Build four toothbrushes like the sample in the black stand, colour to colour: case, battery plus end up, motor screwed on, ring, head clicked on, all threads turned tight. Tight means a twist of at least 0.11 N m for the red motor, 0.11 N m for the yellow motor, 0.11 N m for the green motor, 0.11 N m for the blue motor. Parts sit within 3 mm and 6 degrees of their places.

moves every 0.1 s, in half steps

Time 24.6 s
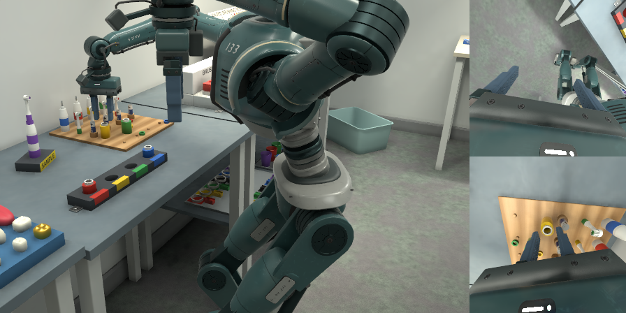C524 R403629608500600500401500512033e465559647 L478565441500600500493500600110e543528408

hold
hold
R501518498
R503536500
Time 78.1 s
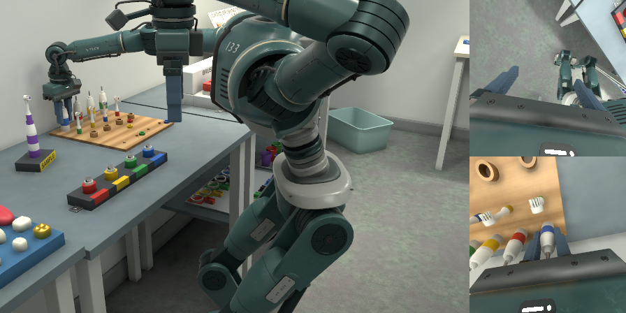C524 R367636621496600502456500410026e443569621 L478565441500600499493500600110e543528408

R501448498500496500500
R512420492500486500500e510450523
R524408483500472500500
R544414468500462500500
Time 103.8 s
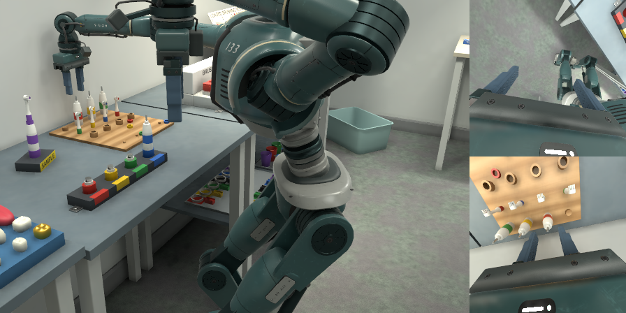C524 R374616635500600500456500410041e449563630 L478565441500600499493501600110e543528408

R500500500
hold
R500508500
R500526500
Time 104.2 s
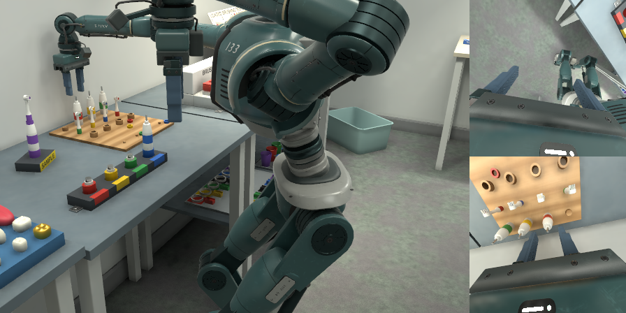C524 R374617635500600501456501410041e449563630 L478565441500600499493500600110e543528408

R500546500
R500560503
R502564501
R500564500
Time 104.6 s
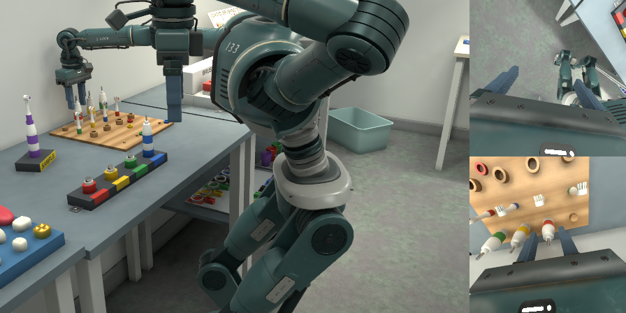C524 R374628636500600500456501410041e449568630 L478565441500600499493500600110e543528408

R498550499
R500534500
R500516500
R500506500
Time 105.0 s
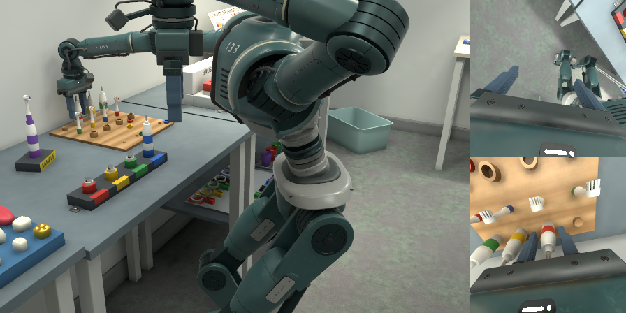C524 R374636635500600500456500410041e448572629 L478565441500600499493501600110e543528408

hold
R500500500500500500480
hold
hold
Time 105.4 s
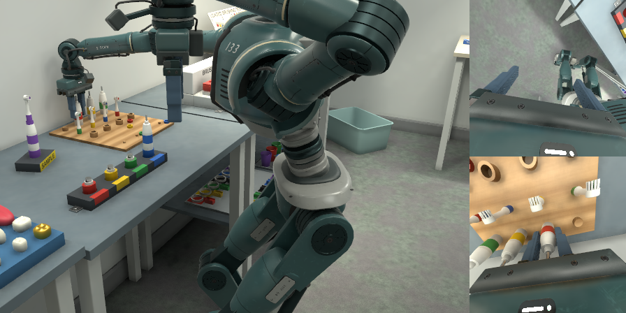C524 R374636635500600500456500410026e448572629 L478565441500600499493501600110e543528408

hold
hold
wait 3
R500476500
R501450498
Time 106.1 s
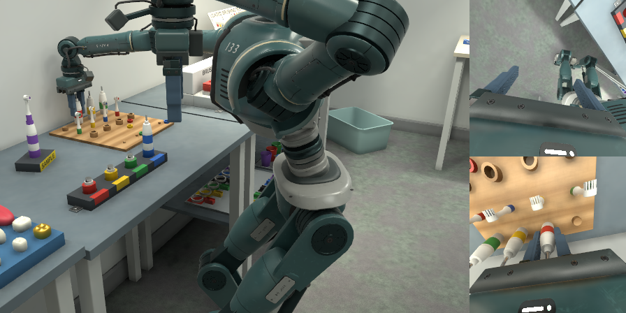C524 R374634635500600500456500410026e448571629 L478565441500600499493501600110e543528408

R505426484500494500500
R511416465500486500500e514454521 Le500500500
R522428438500478500500
R530450416500472500500
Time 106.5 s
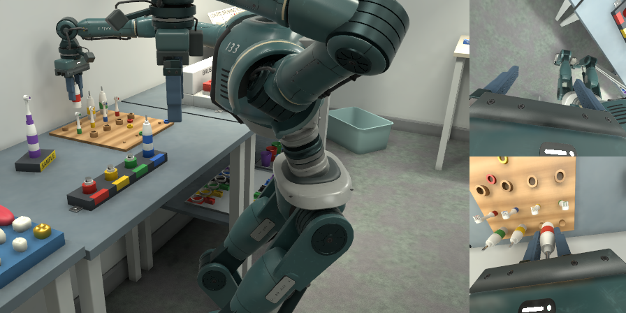C524 R377619628500600501465501406026e451563634 L478565441500600499493500600110e543528408

R533472403500468500500
R533484398500468497500
R536492395498466499500
R536496395498462499500
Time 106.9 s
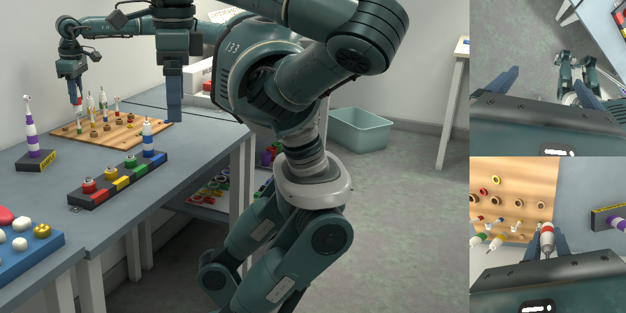C524 R385614604500600501492501400026e453561636 L478565441500600499493500600110e543528408

R535500397500460500500
R533500396500460500500
R535500397498460499500
R536500395498458499500e478492467
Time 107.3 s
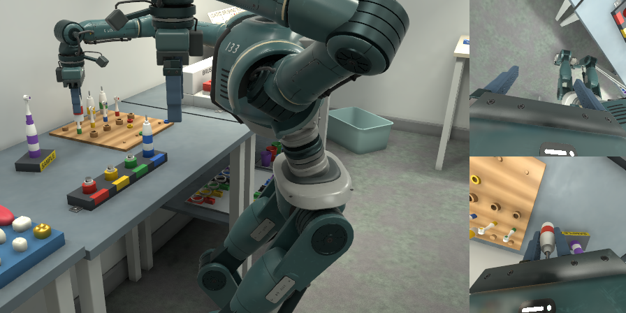C524 R391614584500600501519501402026e449561631 L478565441500600499493501600110e543528408

R536502395500458500500
R536500395500460500500
R536502398498460499500
R536502398498460499500
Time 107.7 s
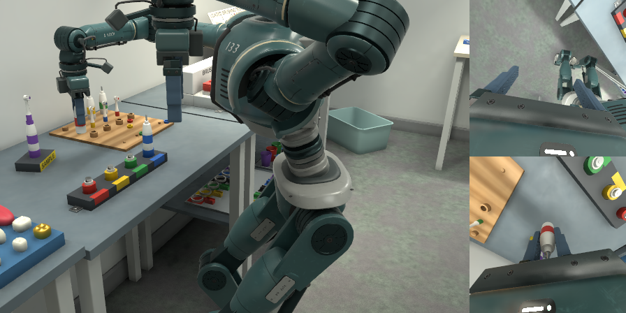C524 R400615559500600501551501414026e444560622 L478565441500600499493501600110e543528408

R535502397500460500500
R535502397500462500500
R536504395498464499500
R538504397498464499500
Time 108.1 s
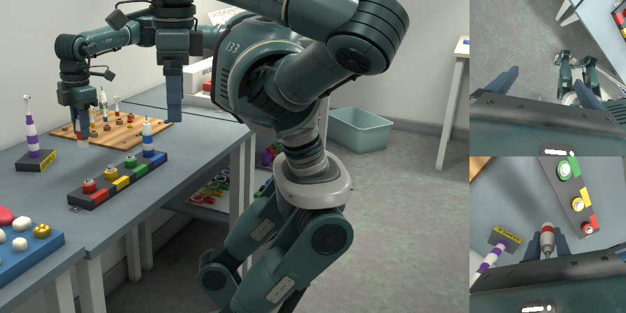C524 R408615537500600501573500432026e438560607 L478565441500600499493501600110e543528408

R536506398500466500500
R533506398499470502500
R531510404499474502500
R530514416500480500500
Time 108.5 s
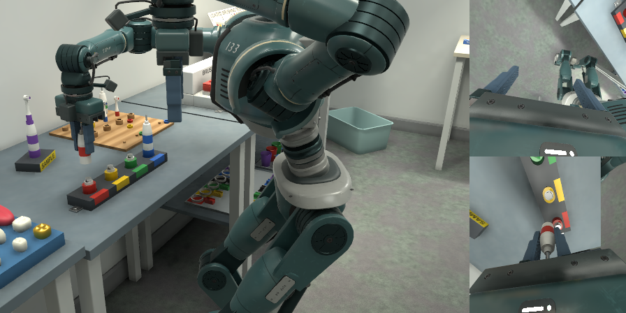C524 R415617516500600501586501449026e435561589 L478565441500600499493501600110e543528408

R520522447500488500500
R509526476
R501518496
hold
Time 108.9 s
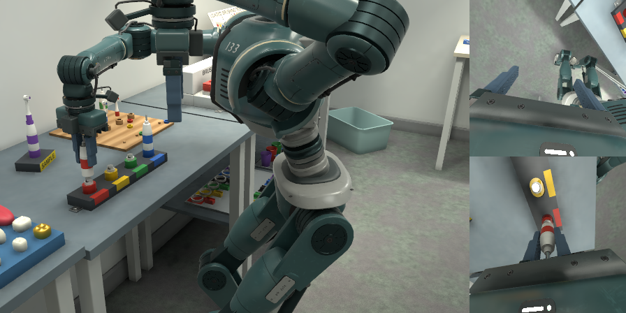C524 R416621510500600501588501452026e435564583 L478565441500600499493501600110e543528408

hold
hold
R500506500
R500512500
R500514500
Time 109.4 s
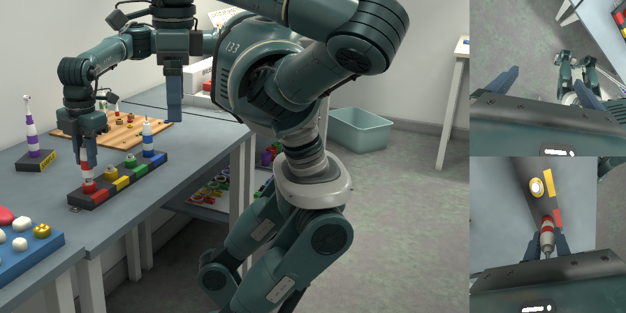C524 R417623511500600501588501452026e435564583 L478565441500600499493500600110e543528408

R499512502
R499512502
R500510500
R500510500
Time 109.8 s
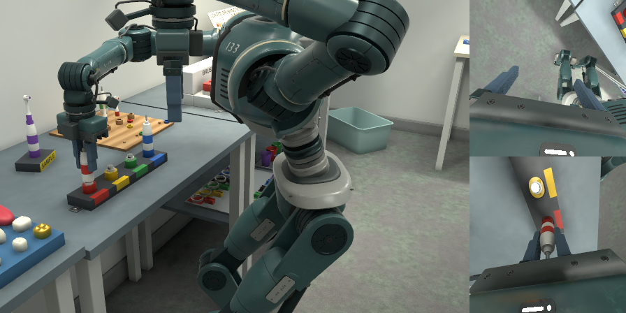C524 R416625511500600501588501452026e435566583 L478565441500600499493500600110e543528408

R500510500500504500500
R500506500500534500500e498496499
R500502500500570500500
R500502500500596500500
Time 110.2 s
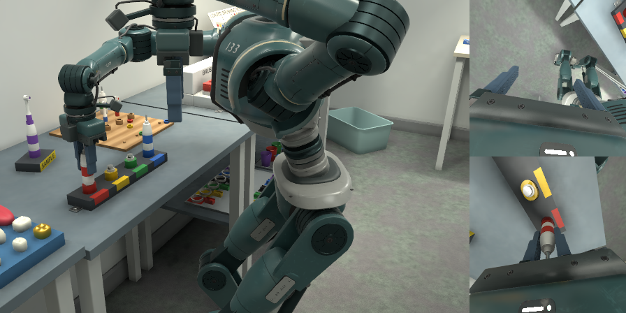C524 R416626511500600501573501431026e435565582 L478565441500600499493500600110e543528408

R500504500500608500500
R500504500500612500500
R500504500500614500500
R500504500500616500500
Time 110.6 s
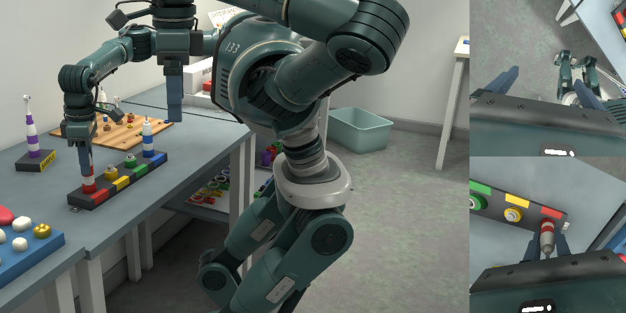C524 R416626511500600501510501401026e435565582 L478565441500600499493500600110e543528408

R500504500499616502500
R500504500499614502500
R500504500500614500500
R498504499498616499500
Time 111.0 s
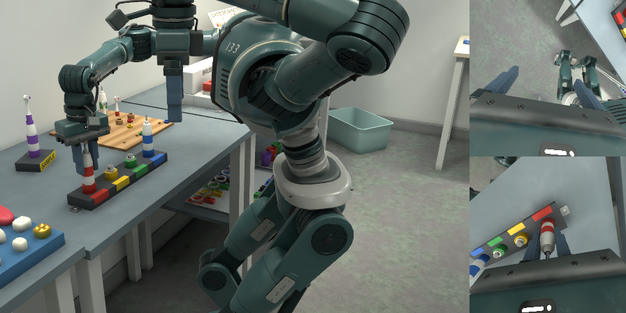C524 R416626511500600501425500434026e435565582 L478565441500600499493501600110e543528408

R498504499499616502500
R500504500499614502500
R500504500500614500500e502494501
R500504500500616500500
